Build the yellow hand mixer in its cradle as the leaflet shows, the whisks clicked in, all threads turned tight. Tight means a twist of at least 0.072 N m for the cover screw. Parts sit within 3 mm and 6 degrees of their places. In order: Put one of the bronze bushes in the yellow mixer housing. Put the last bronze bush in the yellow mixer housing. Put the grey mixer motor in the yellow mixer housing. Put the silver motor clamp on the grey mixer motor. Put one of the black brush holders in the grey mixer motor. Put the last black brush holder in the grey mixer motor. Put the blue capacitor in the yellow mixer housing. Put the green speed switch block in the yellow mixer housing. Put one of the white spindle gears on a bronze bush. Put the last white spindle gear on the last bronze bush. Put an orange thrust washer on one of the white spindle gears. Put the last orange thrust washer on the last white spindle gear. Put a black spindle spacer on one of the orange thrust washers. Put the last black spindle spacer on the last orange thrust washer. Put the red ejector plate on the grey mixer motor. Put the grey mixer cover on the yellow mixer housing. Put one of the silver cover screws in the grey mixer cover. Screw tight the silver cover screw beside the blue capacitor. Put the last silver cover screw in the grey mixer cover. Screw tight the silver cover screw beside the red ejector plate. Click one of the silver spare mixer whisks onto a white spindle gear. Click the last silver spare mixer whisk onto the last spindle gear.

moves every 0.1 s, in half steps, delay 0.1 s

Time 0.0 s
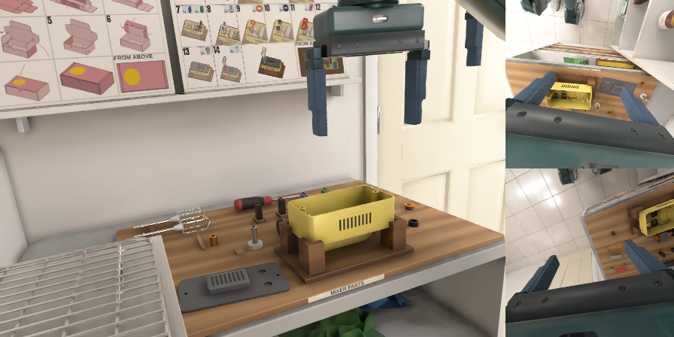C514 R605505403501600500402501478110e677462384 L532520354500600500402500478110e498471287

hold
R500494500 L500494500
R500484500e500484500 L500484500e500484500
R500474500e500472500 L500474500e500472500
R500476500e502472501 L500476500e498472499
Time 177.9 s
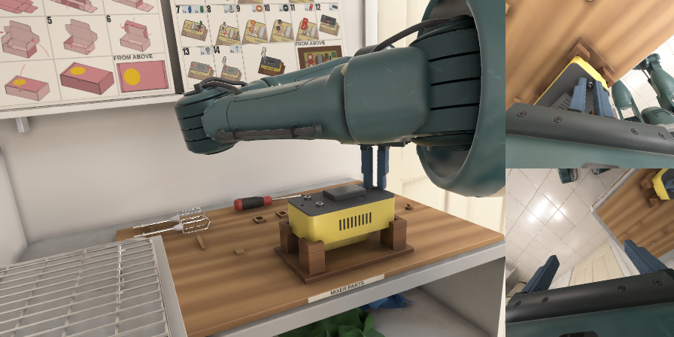C514 R621500406501600500401501517110e680457361 L552555403500600501584501445013e483514376

L503500499500380500500
L502500501500380500500
L500500500499380502500
L500500500499380502500e501494503
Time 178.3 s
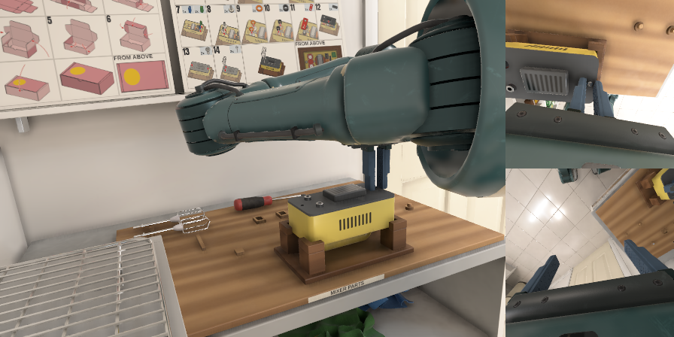C514 R621500406501600500401501517110e680457361 L552555403500600501595500531013e483515376

L502500501500380500500
L501500503500382500500
L499500502500380500500
L500500500500406500487
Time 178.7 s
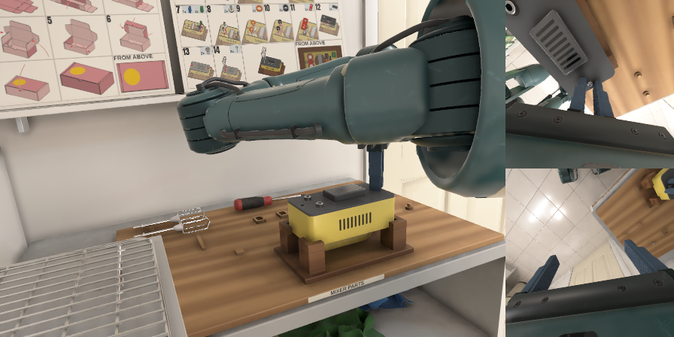C514 R621500406501600500401501517110e680457361 L553555403499600500536500593013e484514376

L500500500500454500500
hold
hold
L500500500500528500500
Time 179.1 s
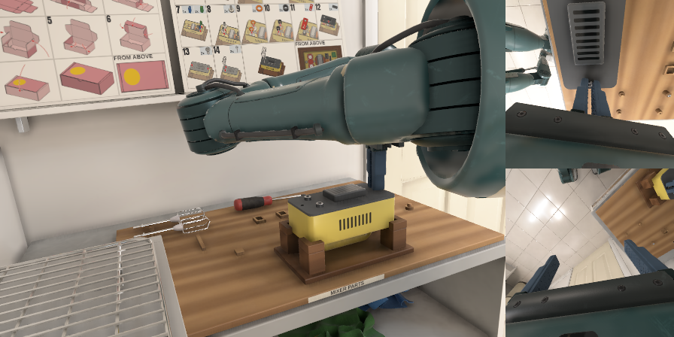C514 R621500406501600500401501517110e680457361 L553555403500600500493500600007e484515376

L500500500500574500500
L500500500500608500500e496496498
L500500500500618500500
L498500499500618500500
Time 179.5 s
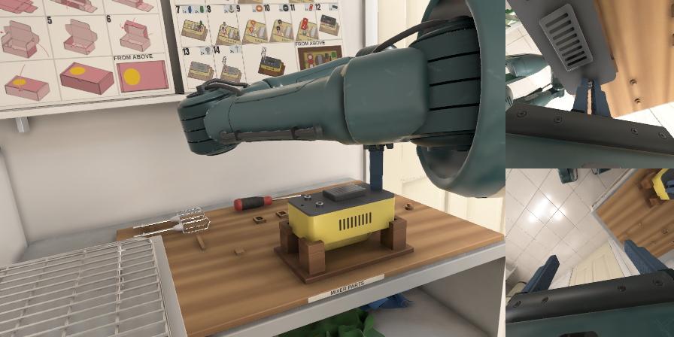C514 R621500406501600500401501517110e680457361 L553555403499600500540500592007e484515376

L498500499500620500500
L498500499500620500500
L498500499500620500500
L498500499500618500500e500494500
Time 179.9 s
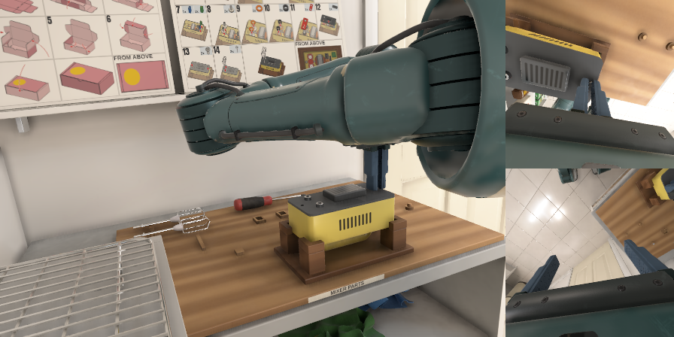C514 R621500406501600500401501517110e680457361 L552555403499600501597501526007e484515376

L497500501500620500500
L499500502500622500500
L499500502500620500500
L499500502500620500500
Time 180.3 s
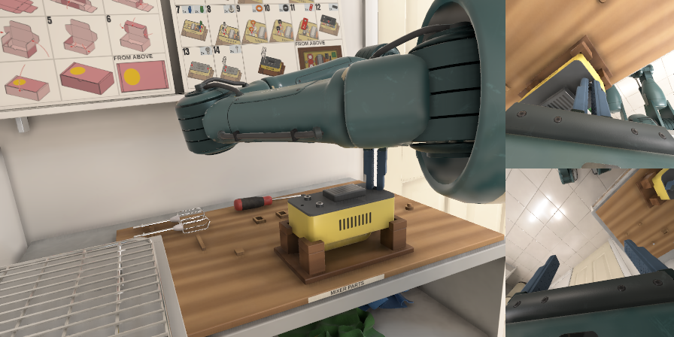C514 R621500406501600500401501517110e679458361 L552555403499600501581501441007e483515376

L499500502500620500500
L499500502500618500500e497494497
L499500502500620500500
L501498503500620500500
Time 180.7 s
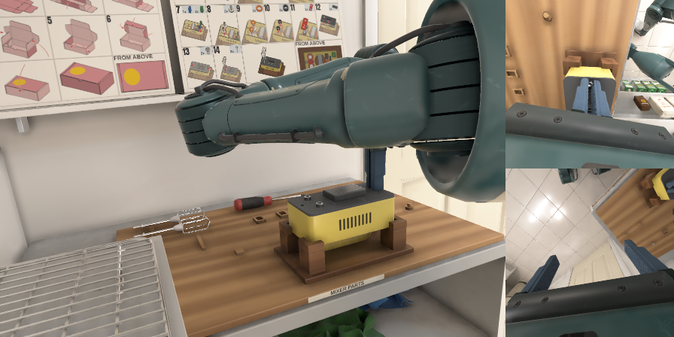C514 R621500406501600500401501517110e679457361 L552555403500600501505501400007e483515376

L501498503500618500500
L502498501500620500500
L502498501500620500500
L502498501500622500500
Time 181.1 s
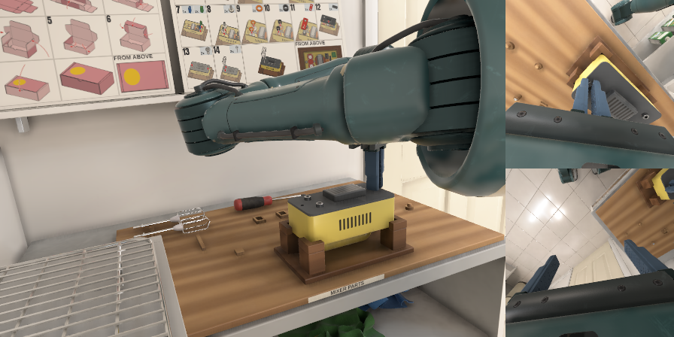C514 R621500406501600500401501517110e680457361 L552555404500600501425501433007e483515376

L502498501500620500500
L502498501500620500500e501494503
L503500499500620500500
L501500498500620500500
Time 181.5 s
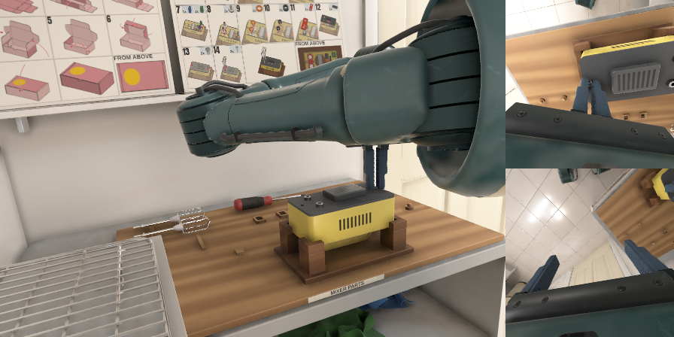C514 R621500406501600500401501517110e680457361 L552555404500600500401500517007e483515376

L501500498500620500500
L500500500500594500500
L500500500500548500500
hold
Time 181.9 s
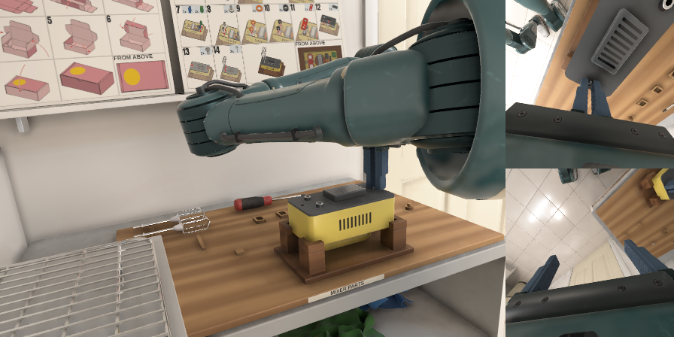C514 R621500406501600500401501517110e680457361 L553555403500600500445500583007e484515376

hold
L500500500500500500510
L500500500500500500507
hold
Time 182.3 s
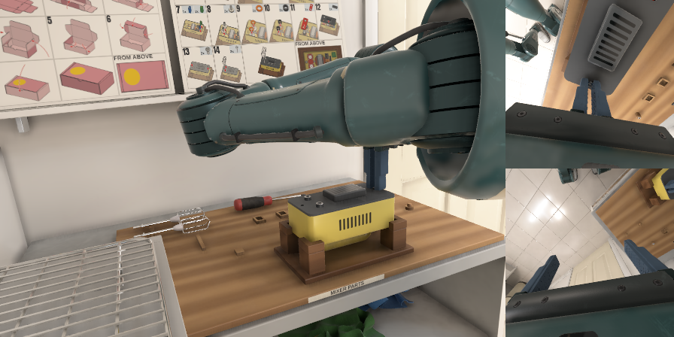C514 R621500406501600500401501517110e680457361 L553555403500600500450500587012e484515376

hold
hold
hold
hold
hold
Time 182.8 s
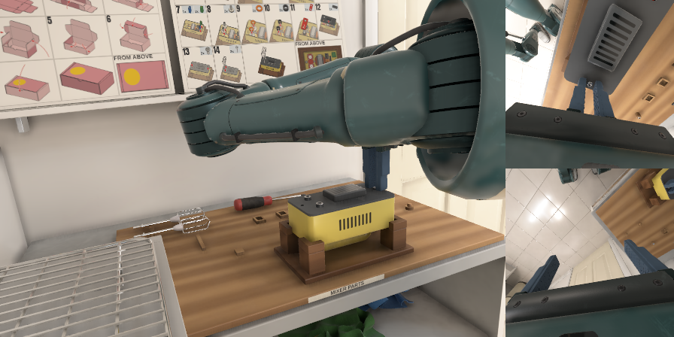C514 R621500406501600500401501517110e680457361 L553555403500600500450500587014e484515376

hold
L500484500500498500500
L501470503500492500500
L501472513500470500500
L501484524500444500500
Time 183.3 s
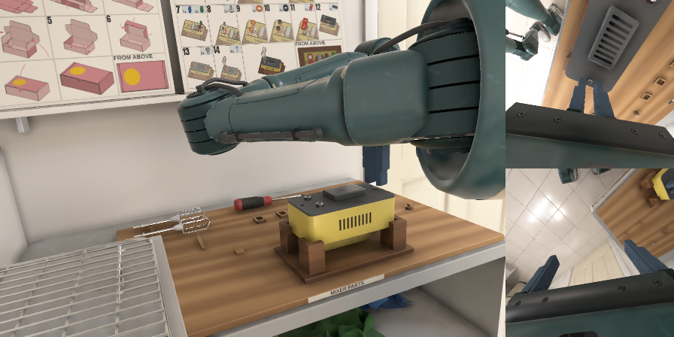C514 R621500406501600500401501517110e680457361 L553552404500600500448500585014e484514377

L502496533500428500500e509492510
L502502538500420500500
L501506539500414500500
L503508540500414500500
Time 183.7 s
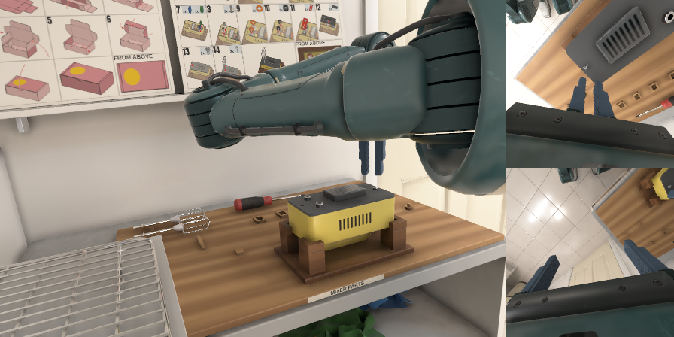C514 R621499406501600500401501517110e680456361 L553550410500600501413500549014e486513379

L502508542500414500500
L501510539500416500500
L501510539500416500500
L502510538500416500500
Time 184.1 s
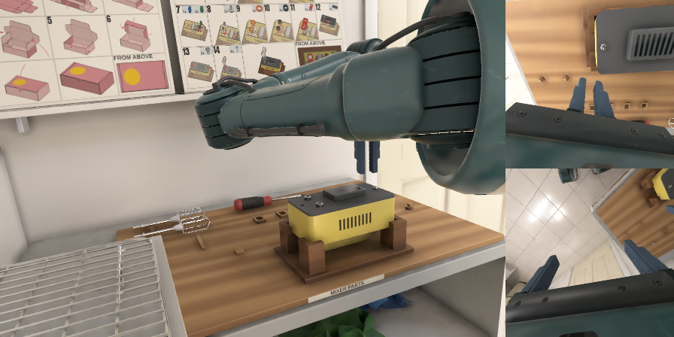C514 R621500406501600500401501517110e680457361 L553552419500600500401500487014e489514383

L502510538502414501500
L503512540502414501500
L503512540500416500500
L501512539500414500500
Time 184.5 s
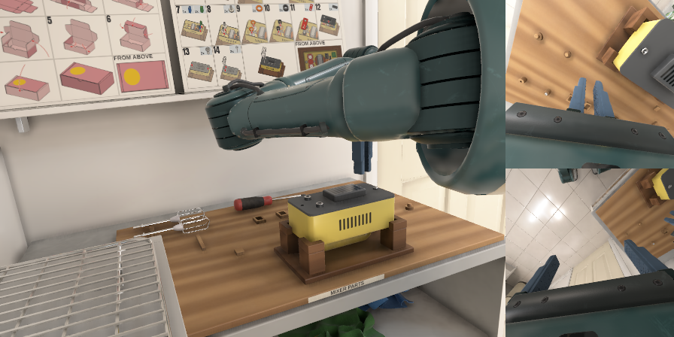C514 R621500406501600500401501517110e680457361 L554554428500600501428500431014e493516386

L500512537500416500500e514498512
L502512538502416501500
L502512538502414501500
L504512538500416500500
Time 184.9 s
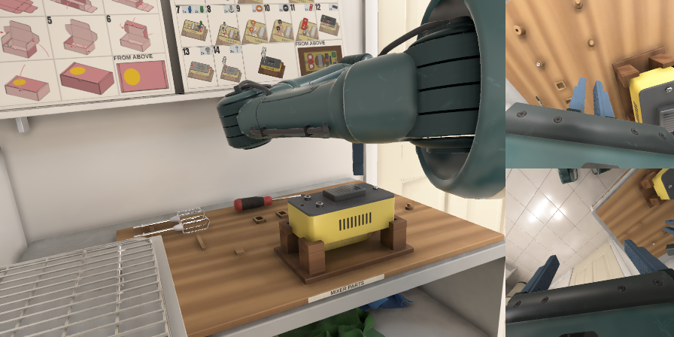C514 R621500406501600500401501517110e680457361 L554557436499600500484500401014e497516389

L502514538500416500500
L504514538502414501500
L502514538502414501500
L503512536500416500500
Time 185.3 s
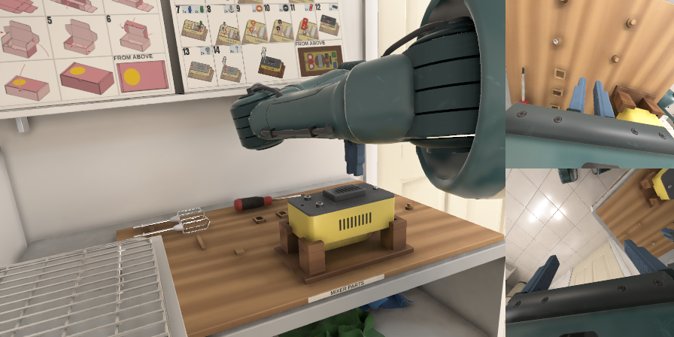C514 R621500406501600500401501517110e680457361 L555560445499600500546501411014e502518392

L502514538500416500500
L504516538502414501500
L504516538502414501500
L502514538500416500500
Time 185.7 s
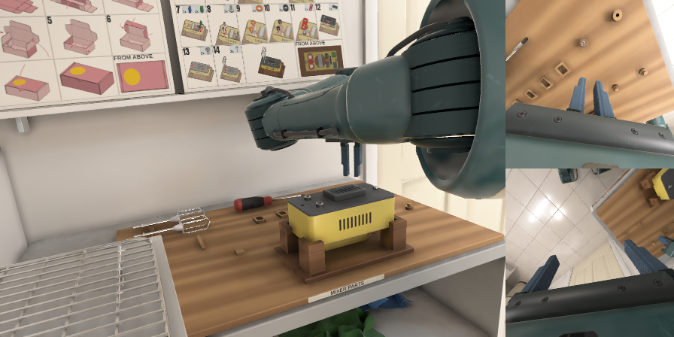C514 R621500406501600500401501517110e680457361 L555563453499600500590501457014e508519395

L503516536500416500500
L503516536502416501500
L503516534502424501500
L503514529502434501500
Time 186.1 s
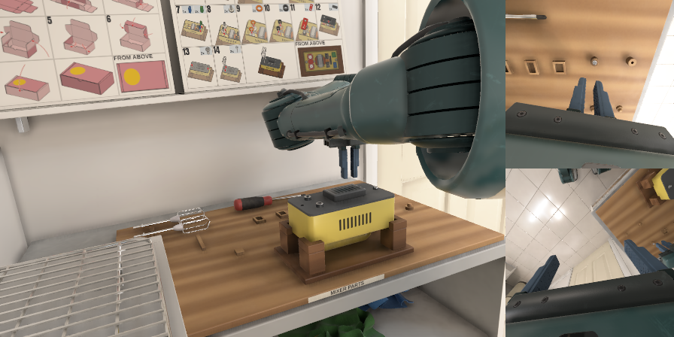C514 R621500406501600500401501517110e680457361 L556566461499600500598501519014e515520398

L502512520500450500500
L500508511500466500500
L500504506500482500500
hold
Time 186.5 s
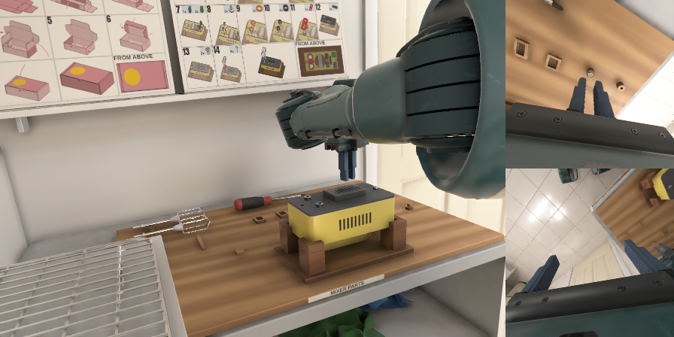C514 R621500406501600500401501517110e680457361 L557569466499600500583501555014e520520400

hold
hold
L500512500
L500524500
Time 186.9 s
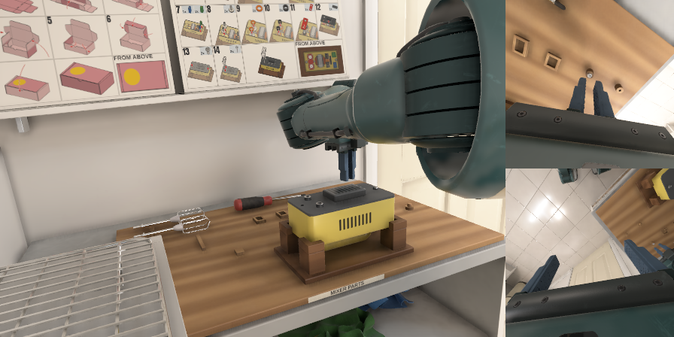C514 R621500406501600500401501517110e680457361 L557569466499600500582500557014e521520400

L501530498
L501530498
L500526500
L500524500
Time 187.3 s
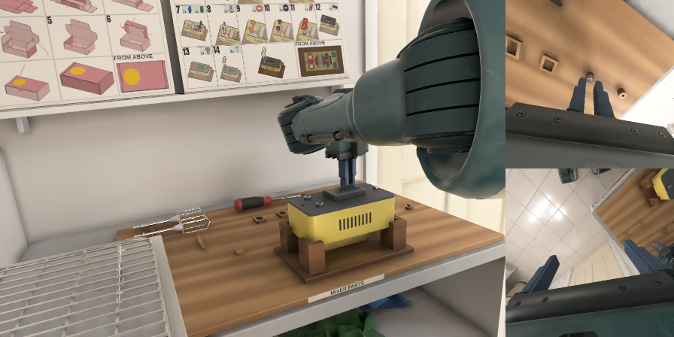C514 R621500406501600500401501517110e680457361 L557575466499600500582500557014e521523399

L500514500
L500504500
hold
L500500500502500501486
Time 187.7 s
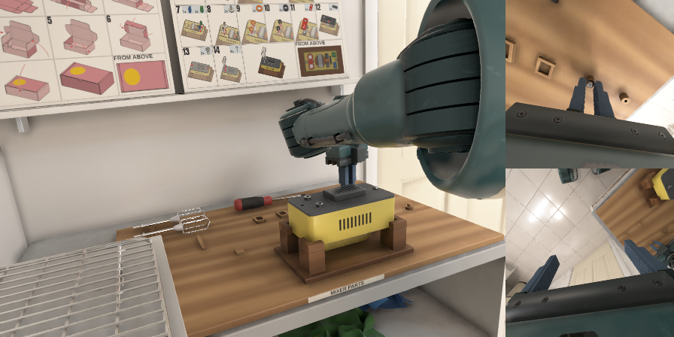C514 R621500406501600500401501517110e680457361 L557578466499600500582500557014e521524399

hold
hold
hold
hold
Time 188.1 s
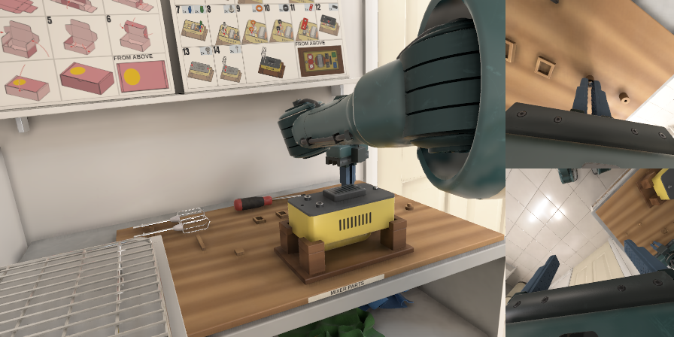C514 R621500406501600500401501517110e680457361 L557578466499600501582500557008e521524399

hold
L500484500
L500470500
L498456499
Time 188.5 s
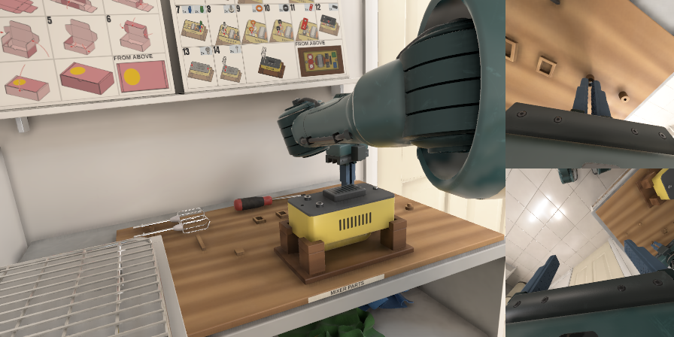C514 R621500406501600500401501517110e680457361 L557576466499600501582500557007e521524399

L496450494498502499500
L489434478498506499500
L478424459500508500500
L464426434500508500500
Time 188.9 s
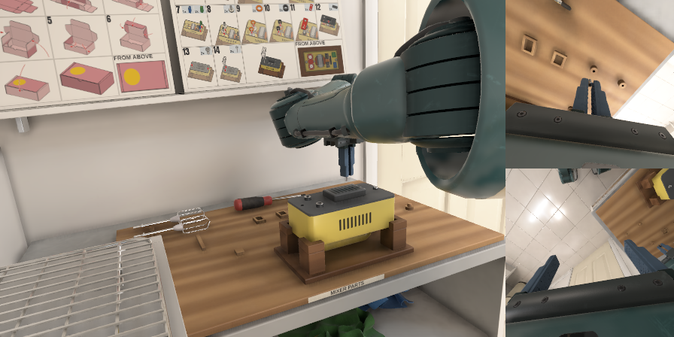C514 R621500406501600500401501517110e680457361 L555563463499600501584500555007e518520399

L453434414500510500500e407478458
L448450401498510499500e402480445
L446462394498510499500e408484439
L443470390498510499500
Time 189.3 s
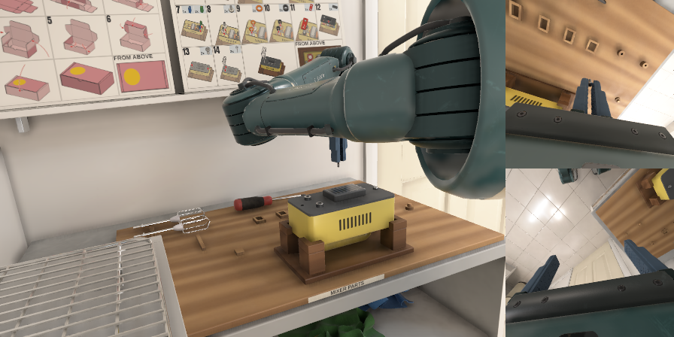C514 R621500406501600500401501517110e680457361 L545550444499600502587500549007e499515390

L441478390498510499500
L441486390497510501500
L442492388497510501500
L442496388498508499500
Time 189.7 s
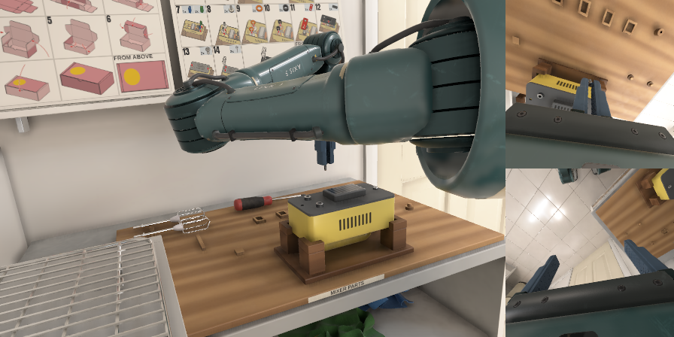C514 R621500406501600500401501517110e680457361 L532546420499600502591500542007e481513373

L441502390498508499500
L448508399498510499500
L456514413498508499500
L467518437498506499500
